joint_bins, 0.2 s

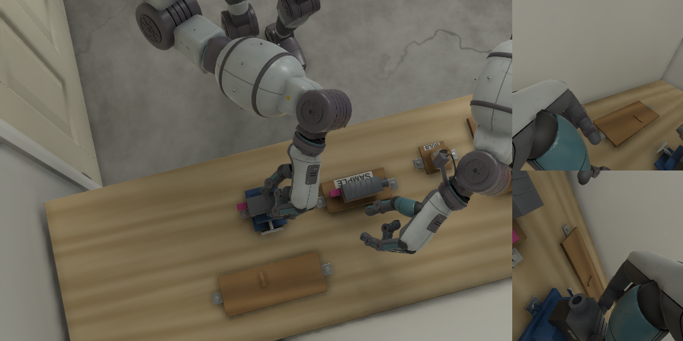R joints 26 13 -25 107 -33 -96 10, 635 -249 93, -8 -64 -76, 99 -16 3, 15, tips 19 33 152, 23 81 155, 9 56 79. L joints 75 26 -87 66 125 -36 -9, 762 -74 103, -39 -60 -70, -84 55 0, 19, tips 21 -30 153, 23 -86 155, 9 -54 93. Torso joints 552. Base. Camera 794 -352 1368, -18 8 -98, 38 93 0

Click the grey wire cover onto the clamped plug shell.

127 128 128 127 128 129 128 0 128 128 128 128 128 128 128 128 128 127 128 128 127 128 128 127 42 128 128 128 128 128 128 128 128 128 128 128 128 128
